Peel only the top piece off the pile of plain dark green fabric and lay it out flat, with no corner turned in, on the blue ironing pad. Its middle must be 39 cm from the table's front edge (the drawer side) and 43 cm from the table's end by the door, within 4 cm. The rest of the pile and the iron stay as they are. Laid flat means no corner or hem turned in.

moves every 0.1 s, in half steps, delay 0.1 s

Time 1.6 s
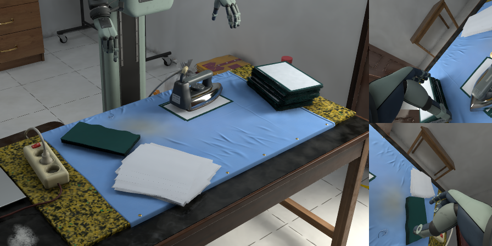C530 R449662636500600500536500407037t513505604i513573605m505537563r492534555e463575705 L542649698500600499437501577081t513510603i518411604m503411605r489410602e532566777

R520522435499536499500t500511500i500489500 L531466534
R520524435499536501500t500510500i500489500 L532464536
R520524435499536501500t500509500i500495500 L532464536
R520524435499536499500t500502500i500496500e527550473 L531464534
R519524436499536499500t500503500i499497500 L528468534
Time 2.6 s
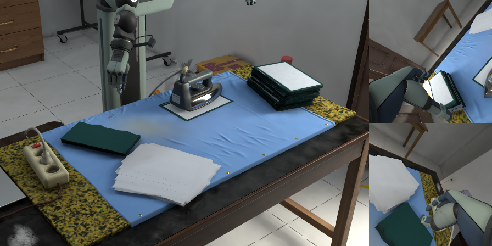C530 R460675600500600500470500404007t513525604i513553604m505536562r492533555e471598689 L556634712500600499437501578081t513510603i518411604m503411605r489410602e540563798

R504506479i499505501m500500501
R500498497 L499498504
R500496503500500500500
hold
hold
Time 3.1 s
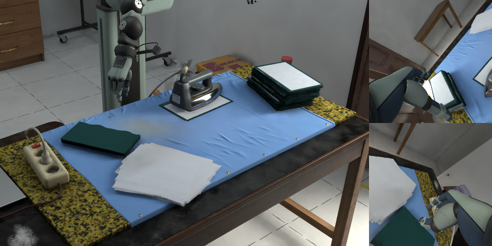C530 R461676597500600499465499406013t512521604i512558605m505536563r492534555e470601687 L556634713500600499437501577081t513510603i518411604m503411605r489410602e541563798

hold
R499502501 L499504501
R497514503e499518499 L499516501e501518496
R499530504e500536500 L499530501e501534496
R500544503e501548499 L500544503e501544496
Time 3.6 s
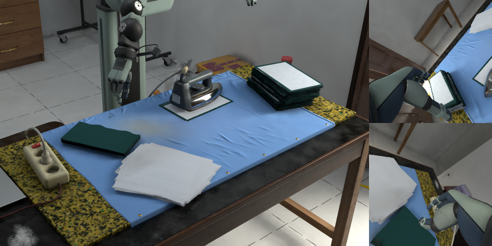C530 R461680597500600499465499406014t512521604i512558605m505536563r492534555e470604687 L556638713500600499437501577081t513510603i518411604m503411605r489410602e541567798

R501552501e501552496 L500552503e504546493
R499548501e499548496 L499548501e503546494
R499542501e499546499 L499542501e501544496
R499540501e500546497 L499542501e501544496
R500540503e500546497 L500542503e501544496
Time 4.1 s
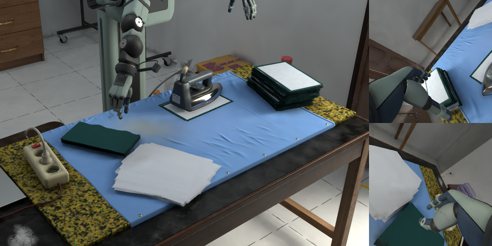C530 R461693597500600499465499406014t512521604i512558605m505536563r492534555e470617687 L556651713500600499437501577081t513510603i518411604m503411605r489410602e541579798

R500538503e499544499 L500540503e503544497
R499538501e499544499 L500538503e501544499
R499532501e499542499 L499532501e499542499
R499518501e499530501 L499518501e497532500
hold
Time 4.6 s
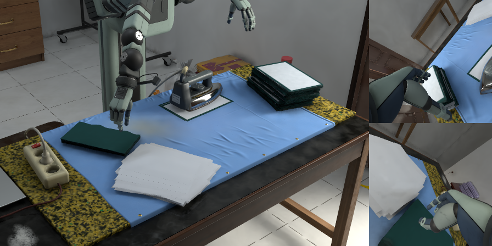C530 R461702597500600499465499406014t512521604i512558605m505536563r492534555e470626687 L556660712500600499437500577081t513510603i518411604m503411605r489410602e541589798

hold
hold
hold
hold
R500518503
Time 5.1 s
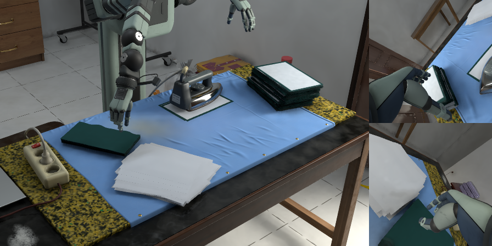C530 R461702597500600499465499406014t512521604i512558605m505536563r492534555e470626687 L556660713500600499437501577081t513510603i518411604m503411605r489410602e541589798

R501536504
R500540506
R501534504
R500530503
R500526503
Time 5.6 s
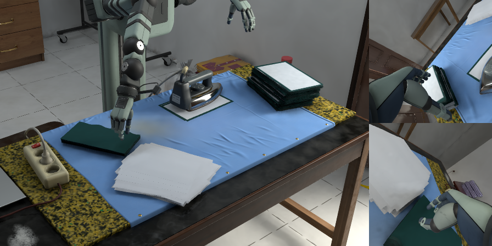C530 R462711598500600499465499406014t512521604i512558605m505536563r492534555e471631686 L556660713500600499437500577081t513510603i518411604m503411605r489410602e541589798

R500518503
R500512503
R499506501
hold
hold
R499502501
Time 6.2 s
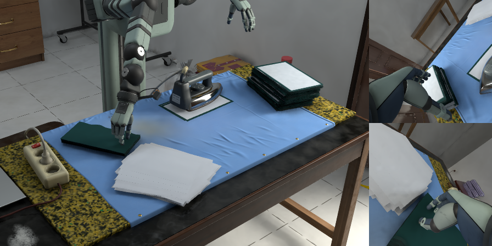C530 R462714598500600499466499406014t512521604i512557605m505536563r492534555e471633685 L556660713500600499437501577081t513510603i518411604m503411605r489410602e541589798

R499504501
Rt501501501
hold
Ri501500500
hold
Rt500503500i500499500
Rt500507499i500496500
hold
Rt500507499i500495500
Rt500505500i500495500
Rt500504500i500495500
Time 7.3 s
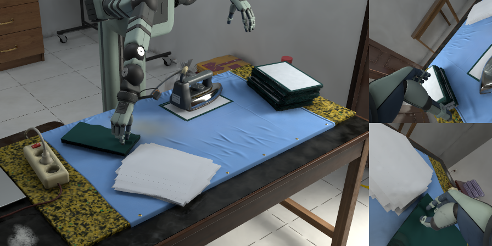C530 R462714598500600499466499406008t512525604i513555605m505536563r492534555e471633685 L556660713500600499437501577081t513510603i518411604m503411605r489410602e541589798

Rt500505500i500494500
Rt500506500i501493500
Rt500507499i501492499
Rt500507499i501491498
Rt501507499i502491498
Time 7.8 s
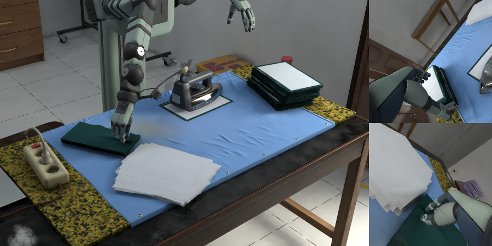C530 R461714597500600499465499406000t512530605i513548606m505536563r492534555e471633685 L556660713500600499437501577081t513510603i518411604m503411605r489410602e541589798

Rt501502500i501493499
Rt501504499i501497499
Rt501509497i501492497m500500499r500500499
Rt501513496i501490496m500500497r500500497
Ri501491497
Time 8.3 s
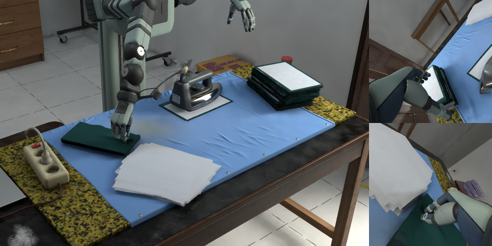C530 R461714597500600499465499406000t512530605i514544606m505536562r492534555e471633685 L556660713500600499437501577081t513510603i518411604m503411605r489410602e541589798

Rm500500497
Rt502514496i501492497m500500497r500500498
Rr500500498
Rm500500497r500500498
Rt503514496r500500498
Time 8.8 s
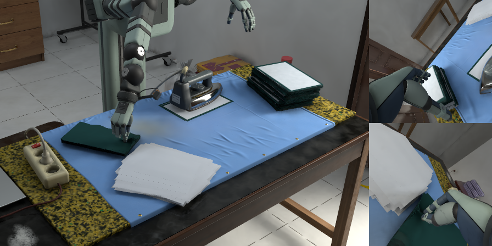C530 R462714598500600499466499406000t511530605i514541605m505536557r492534551e471633685 L556660713500600499437501577081t513510603i518411604m503411605r489410602e541589798

Rm500500498r500501498
Rm500501498
hold
R499504501r500501499
R501498501
R501492501
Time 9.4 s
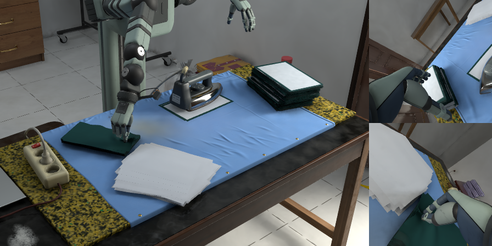C530 R462714598500600499466499406000t510531605i514541605m505537554r492535549e471633685 L556660713500600499437501577081t513510603i518411604m503411605r489410602e541589798

R503486500i502492497
R503482500t503514497
R503484500i501492497
hold
Rt502514496i500491496
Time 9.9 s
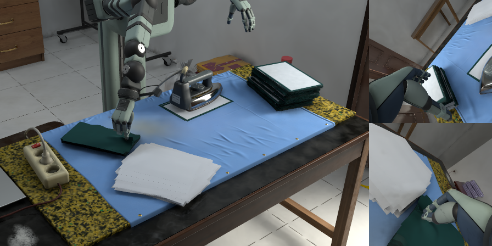C530 R463711597500600499466499406000t511532606i515541605m505537554r492535548e471632686 L556660713500600499437501577081t513510603i518411604m503411605r489410602e541589798

hold
hold
hold
hold
hold
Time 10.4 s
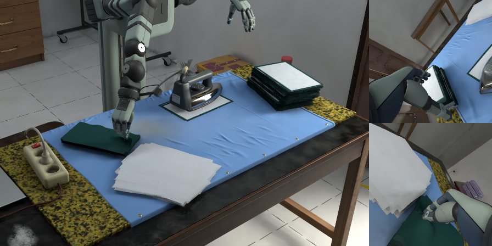C530 R462711597500600499466499406000t510534606i514542605m505537554r492535548e471632686 L556660713500600499437501577081t513510603i518411604m503411605r489410602e541589798

hold
R514502509500496500500
R532504516500490500500
R547504519500484500500
R555506522500480500500
R565510523500476500500
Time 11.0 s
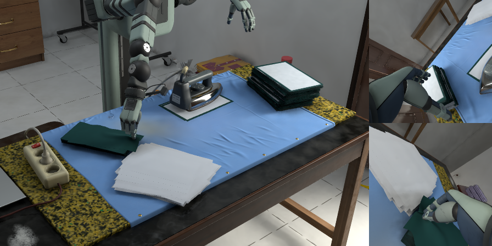C530 R471712601500600499475499403000t510534606i514542605m505537554r492535548e475632689 L556660713500600499437500577081t513510603i518411604m503411605r489410602e541589798

R575512525499472499500
R580512525499470499500
R587510526500466500500e524520519
R592506525497466500500e524520519
R596504523497466500500e510508507
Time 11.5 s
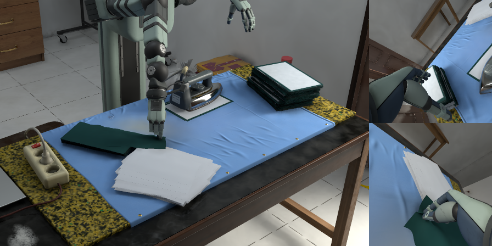C530 R493715607500600498504498400000t509534605i514541605m505537554r492535548e481635694 L556660713500600499437500577081t513510603i518411604m503411605r489410602e541589798

R600500522496466499500e500500500
R599498521494466497500e503508500
R600498522494466497500e504514501
R602498523492468497500e506518500
R600498528490470496500e507520501
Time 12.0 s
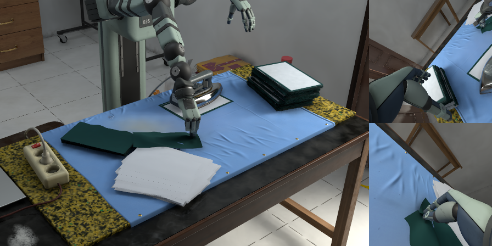C530 R521716613502600494534493406000t509534605i514541605m505537554r492535548e482636695 L556660713500600499437501577081t513510603i518411604m503411605r489410602e541589798

R599498535490472496500e510522504
R596498540490476496500e511522506
R590498543492480494500e508520509
R583498544490482493500e508520506
R576498546490484493500e508520506
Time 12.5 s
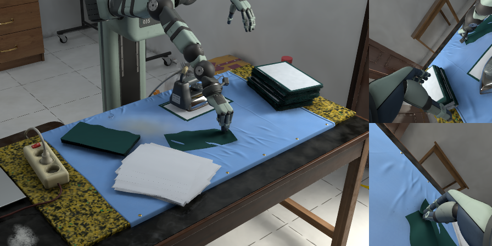C530 R546716623509599487553484417000t508534605i514541605m505537554r492535548e485641697 L556660713500600499437500577081t513510603i518411604m503411605r489410602e541589798

R570498549492488494500e510522504
R566498547493490496500e510526510
R556498546494492497500e510526510
R548500546497494497500e511526509
R539500540499496499500
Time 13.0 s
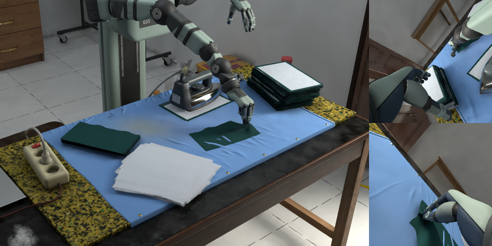C530 R563716635513598482560478423000t508535605i514541605m505537554r492535548e487646700 L556660713500600499437500577081t513510603i518411604m503411605r489410602e541589798

R534500537499496499500
R528502534
R524500527500498500500
R517506520
R510508513503500500500
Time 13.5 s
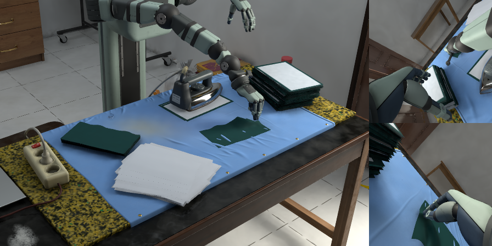C530 R571717643514597482562478425000t508537604i515539604m505537554r492535548e490650704 L556660713500600499437501577081t513510603i518411604m503411605r489410602e541589798

R506510509
R500510503501500501500
Rt506504499i500499500m500500501r500500501
R496500501t506509498i501494498
hold
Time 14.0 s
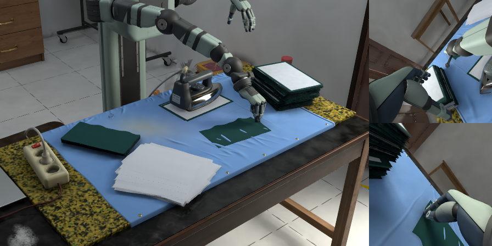C530 R572719644513598484562479424000t507537604i515539604m505538555r492535549e491655704 L556660713500600499437500577081t513510603i518411604m503411605r489410602e541589798

Rm500500499r500500499
Rm500500499r500500499
Rt506510498i501493497
hold
R494496503
hold
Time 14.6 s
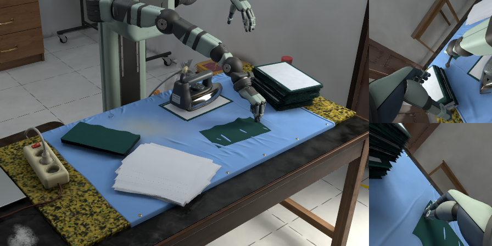C530 R572719644513598484562479424000t507537605i515538604m505539554r492535548e491655704 L556660713500600499437501577081t513510603i518411604m503411605r489410602e541589798

hold
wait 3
Rt506500500i499504501m500498503r500499502
Rm500498505r500499504
Rt505499499i500504501m500498506r500499505
Rt505510497i502493497m500500503
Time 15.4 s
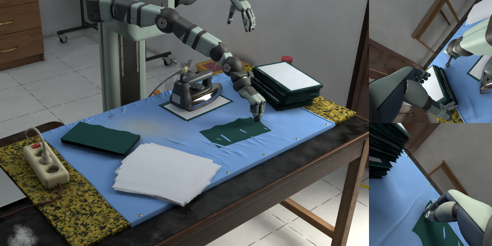C530 R572719644513598484562479424000t507536605i514541604m505537558r492534551e491654704 L556660713500600499437500577081t513510603i518411604m503411605r489410602e541589798

Rt506512497i502490496m500500499r500500499
Ri501491497m500500497
R494494497t505505500i499497499m500500499r500500499
R493490490t504495501i497507501m500500502r500500502
R492488486t505488500i497513501m500499503r500500504
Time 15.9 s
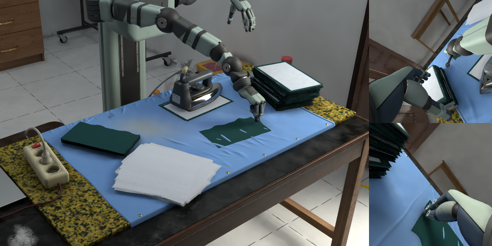C530 R572718643513598484562479424000t507538605i515538604m505537559r492534552e490654704 L556660713500600499437501577081t513510603i518411604m503411605r489410602e541589798

R489490486t505491500i498515502m500499503r500500504
R486494489t505489500m500500502
R486502491t501494500
R489508494i500502500
R490508496
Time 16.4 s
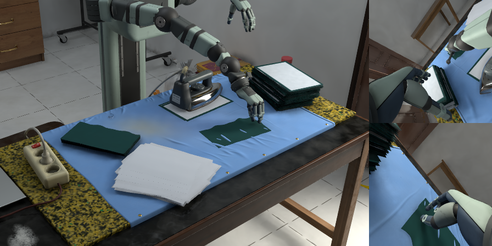C530 R570718640513598484562479424006t512526604i513553606m505537562r492534555e489652702 L556660713500600499437501577081t513510603i518411604m503411605r489410602e541589798

R493508499i499500500
R496508501
R500508506t501500500
R506508509
R511508511
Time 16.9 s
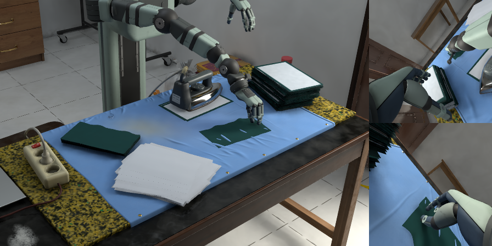C530 R569719640513598484562479424005t511527604i513553606m505537562r492534556e489654702 L556660713500600499437501577081t513510603i518411604m503411605r489410602e541589798

R511508514
R510508516t502497501
R510506516
R506506511t502495502
Rt503495502
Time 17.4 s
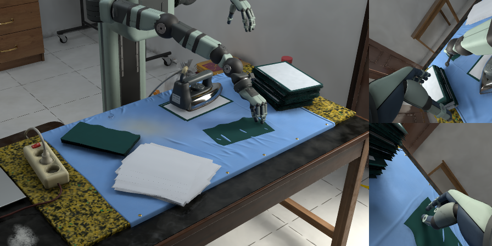C530 R573719642513598483562479424004t512528604i513553606m505537562r492534556e490660704 L556660713500600499437501577081t513510603i518411604m503411605r489410602e541589798

Rt503495502
R497508506t503494501
Rt503494501
Rt503494501
R497506506t503493502
R496492507t503489501i500503499
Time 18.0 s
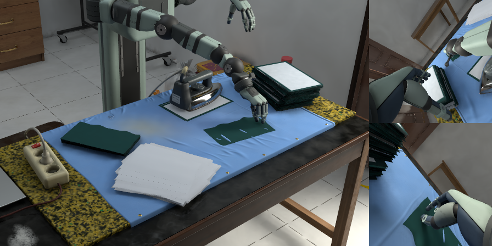C530 R573719642513598483562479424004t512528604i513553606m505537562r492534556e490660704 L556660713500600499437501577081t513510603i518411604m503411605r489410602e541589798

R494474508t503484501i500507500
R494452508t501486500i500507500
R490436510t498497499
R483430514t498503500e489422497
R479428518t498505500e480420491
